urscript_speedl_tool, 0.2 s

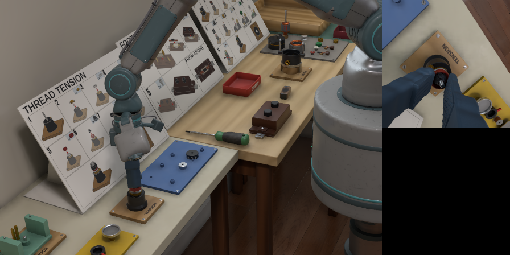R -182 833 1288, 2 98 -20, 9 -20 -98, 19. Camera 915, -3 47 88, 100 5 0

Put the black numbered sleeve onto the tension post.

speedl(in_tool([0.024, -0.020, -0.092, 0.08, -0.18, 0.07]), a=5)
rq_move(202)
